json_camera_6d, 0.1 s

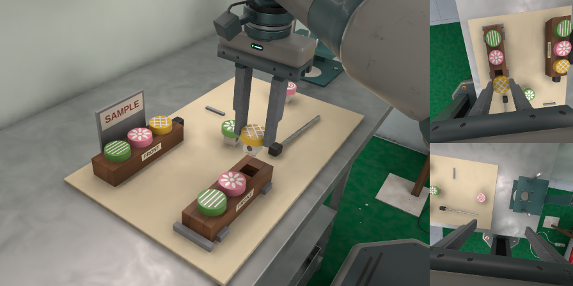R 288 -316 847, -4 81 58, 59 -45 67, 128. L 65 -19 637, -4 80 59, -82 -37 44, 42. Base. Camera 464, 4 -81 -58
{"right": {"position": [0.288, -0.316, 0.847], "rotation": [-0.805, -0.369, 0.464, 0.591, -0.447, 0.671], "gripper": 0.128}, "left": {"position": [0.065, -0.019, 0.637], "rotation": [-0.574, 0.467, -0.673, -0.818, -0.367, 0.444], "gripper": 0.042}, "base": [0.000, 0.000, 0.000]}

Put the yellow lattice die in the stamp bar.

{"right": {"position": [0.288, -0.317, 0.848], "rotation": [-0.805, -0.369, 0.464, 0.592, -0.447, 0.671], "gripper": 0.128}, "left": {"position": [0.061, 0.002, 0.633], "rotation": [-0.587, 0.443, -0.677, -0.808, -0.365, 0.462], "gripper": 0.032}, "base": [0.000, 0.000, 0.000]}
